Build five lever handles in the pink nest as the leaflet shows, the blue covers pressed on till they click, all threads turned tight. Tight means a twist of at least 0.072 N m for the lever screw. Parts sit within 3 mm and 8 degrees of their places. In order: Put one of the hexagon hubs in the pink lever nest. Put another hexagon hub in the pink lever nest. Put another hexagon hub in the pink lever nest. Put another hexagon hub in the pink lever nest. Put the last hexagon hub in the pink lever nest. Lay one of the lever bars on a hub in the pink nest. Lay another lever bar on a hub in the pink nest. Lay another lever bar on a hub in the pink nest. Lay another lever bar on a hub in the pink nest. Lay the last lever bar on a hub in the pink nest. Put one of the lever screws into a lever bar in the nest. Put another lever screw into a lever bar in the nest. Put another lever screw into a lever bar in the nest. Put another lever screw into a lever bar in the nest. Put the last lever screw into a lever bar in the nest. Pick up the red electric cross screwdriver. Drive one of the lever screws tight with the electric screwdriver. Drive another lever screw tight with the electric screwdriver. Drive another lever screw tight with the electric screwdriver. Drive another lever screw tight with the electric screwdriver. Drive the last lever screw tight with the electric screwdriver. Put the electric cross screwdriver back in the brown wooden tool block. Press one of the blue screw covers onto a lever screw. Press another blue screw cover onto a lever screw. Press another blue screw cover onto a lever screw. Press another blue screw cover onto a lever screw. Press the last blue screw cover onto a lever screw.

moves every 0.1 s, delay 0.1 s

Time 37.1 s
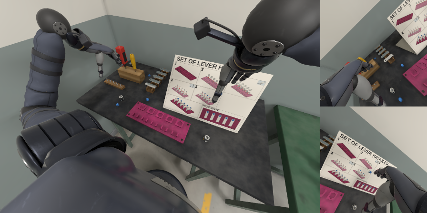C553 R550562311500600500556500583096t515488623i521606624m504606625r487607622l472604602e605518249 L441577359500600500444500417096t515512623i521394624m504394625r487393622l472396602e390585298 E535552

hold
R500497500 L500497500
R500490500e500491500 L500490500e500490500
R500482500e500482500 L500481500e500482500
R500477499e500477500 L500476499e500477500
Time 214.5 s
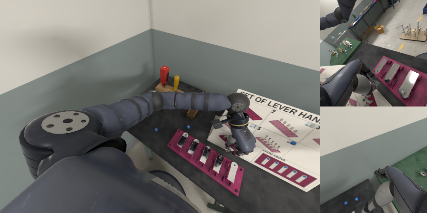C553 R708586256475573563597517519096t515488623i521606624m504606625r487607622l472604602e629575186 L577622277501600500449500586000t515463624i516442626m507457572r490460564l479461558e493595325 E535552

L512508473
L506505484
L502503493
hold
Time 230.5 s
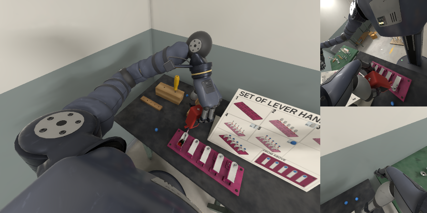C553 R708585257475573563597517519096t515488623i521606624m504606625r487607622l472604602e629574186 L534586301499600501459498591035t514479624i524429625m507428625r490457556l478458551e463578342 E535552

hold
hold
Lt504468490
hold
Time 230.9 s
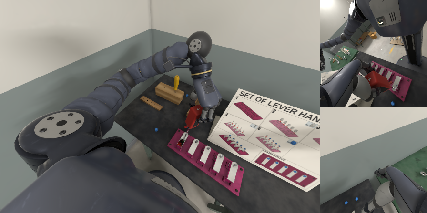C553 R708585257475573563597517519096t515488623i521606624m504606625r487607622l472604602e629574186 L534586302500600501459498591035t514479624i524429625m507428625r490457556l478458551e463578342 E535552

hold
L500506501
hold
L500505501500501501500
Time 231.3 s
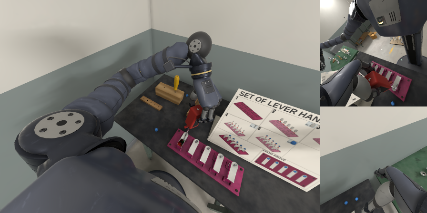C553 R708585257475573563597517519096t515488623i521606624m504606625r487607622l472604602e629574186 L534586302500600501459498591035t515479624i524429625m507428625r490457556l478458551e463578342 E535552

hold
L500506501
hold
hold
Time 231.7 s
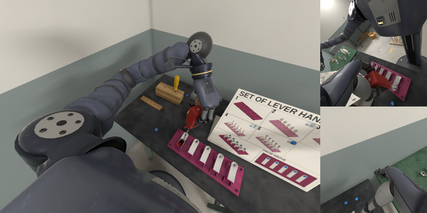C553 R708585257475573563597517519096t515488623i521606624m504606625r487607622l472604602e629574186 L534586302499600502460498592035t515479624i524429625m507428625r490457556l478458551e463578342 E535552

hold
hold
L499506501
hold
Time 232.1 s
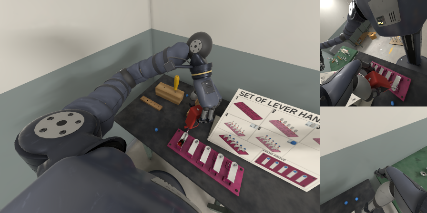C553 R708585257475573563597517519096t515488623i521606624m504606625r487607622l472604602e629574186 L534586302499600502460498592035t515479624i524429625m507428625r490457556l478458551e463578341 E535552

hold
L500506501499501500500
hold
hold
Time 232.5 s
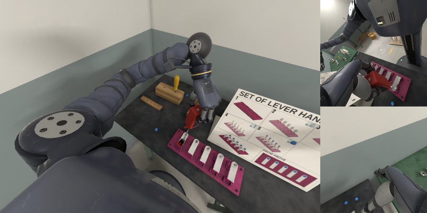C553 R708585257475573563597517519096t515488623i521606624m504606625r487607622l472604602e629574186 L534587302500600501461499592035t515479624i524429625m507429625r490457556l478458551e463578341 E535552

hold
hold
hold
hold
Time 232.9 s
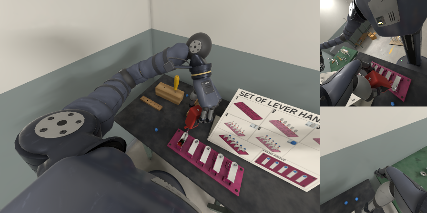C553 R708585257475573563597517519096t515488623i521606624m504606625r487607622l472604602e629574186 L534587302499600501460499592035t517479624i524428625m507429625r490457556l478458551e463578341 E535552

hold
L500506500
Lt497468489m499514495
L500499501500500500500
